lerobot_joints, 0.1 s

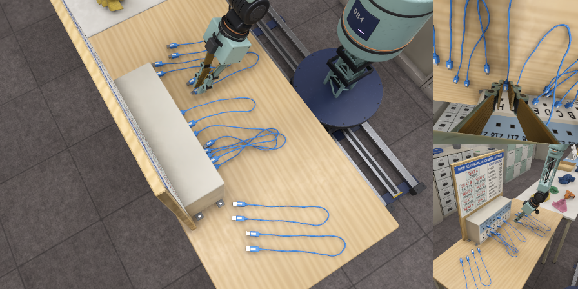R joints 6 46 128 -6 -24 1, 787 -69 87, 50 -1 -87, 2 100 0, 15. Torso joints 194. Camera 1017 463 1093, -15 -30 -94, -86 51 -2
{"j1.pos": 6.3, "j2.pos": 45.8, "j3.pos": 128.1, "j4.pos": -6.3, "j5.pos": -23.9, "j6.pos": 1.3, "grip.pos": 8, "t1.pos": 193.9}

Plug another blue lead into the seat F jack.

{"j1.pos": 2.2, "j2.pos": 42.5, "j3.pos": 127.4, "j4.pos": -2.2, "j5.pos": -19.7, "j6.pos": 0.7, "grip.pos": 0, "t1.pos": 193.9}
